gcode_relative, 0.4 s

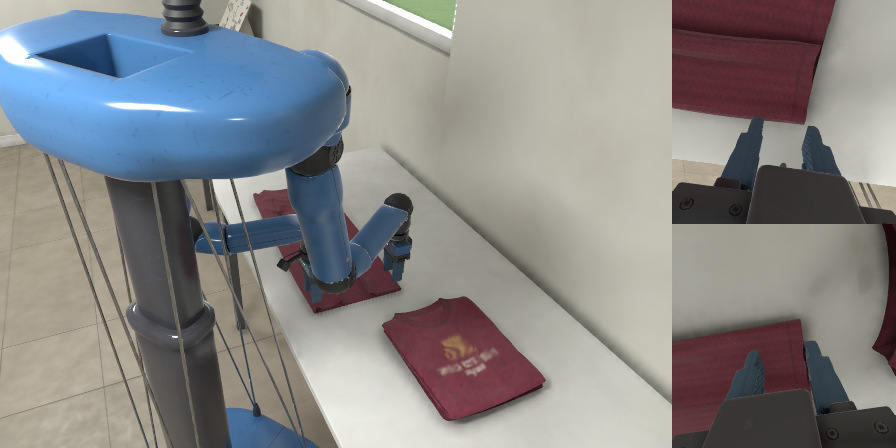R 486 -232 60, 0 -1 -100, -61 -79 1, 43. L 291 -81 60, 0 1 -100, -61 -80 0, 41. Base. Camera -647 -686 1050, 72 41 -56, 50 -86 2

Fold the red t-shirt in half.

T1 G91 G1 X0.9 Y2.1 Z-8.3
T2 G91 G1 X1.0 Y1.0 Z-8.3 A0.0 B0.0 C0.0 S43.9
